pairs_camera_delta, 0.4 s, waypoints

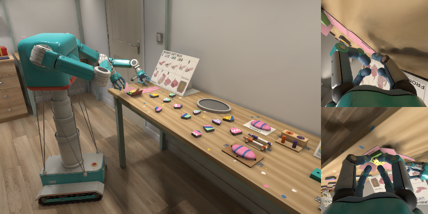R -281 -144 1594, 45 72 53, 58 -69 44, 25, tips 0 -20 122, 19 0 122, 0 19 123, -19 0 122. L -113 -187 1797, 49 83 -27, -41 49 77, 6, tips 0 0 123, 19 0 91, 0 -20 91, -19 0 90. Base. Camera 615, 1 -91 -42

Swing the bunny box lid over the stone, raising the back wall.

R: position x=-24 y=+10 z=+19 rotation rx=+8.9 ry=+20.6 rz=-1.8 grip=+2 thumb thumb_x=+0 thumb_y=-1 thumb_z=+0 index index_x=+2 index_y=+0 index_z=+0 middle middle_x=+0 middle_y=+1 middle_z=+1 ring ring_x=-2 ring_y=+0 ring_z=+0 | L: position x=+0 y=+0 z=-1 rotation rx=-0.1 ry=+0.1 rz=+0.0 grip=+1 thumb thumb_x=+0 thumb_y=+1 thumb_z=+1 index index_x=+0 index_y=+0 index_z=+0 middle middle_x=+0 middle_y=+0 middle_z=+0 ring ring_x=+0 ring_y=+0 ring_z=+1 | base forward=+0 left=+0 turn_left=+0.0
